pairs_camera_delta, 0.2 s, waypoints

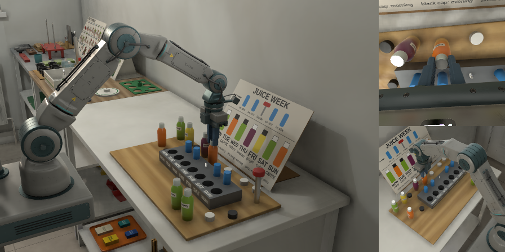R 85 54 1507, 0 92 38, 49 33 -80, 21. Base. Camera 1576, 1 -92 -38

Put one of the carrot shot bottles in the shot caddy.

position x=+0 y=+0 z=+0 rotation rx=+0.1 ry=+0.0 rz=+0.0 grip=-21
